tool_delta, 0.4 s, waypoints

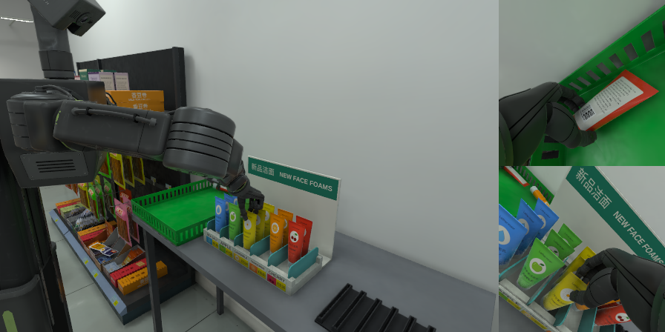R 3 377 752, 3 100 3, 66 -4 75, 13, tips 12 25 105, 21 51 105, 5 52 105, -8 36 49, -19 35 45. L -140 511 1333, -11 99 0, -37 -4 -93, 33, tips 12 -17 104, 20 -63 105, 5 -62 105, -8 -33 52, -17 -33 47. Base. Camera 535, 0 28 96, 100 -1 0

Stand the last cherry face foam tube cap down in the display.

R502498481499500499518t500491499i499510500m500510500r500499505l501498504 L497504481500500500485t502479495i499512498m500510497r500500498l500500498 B500500500
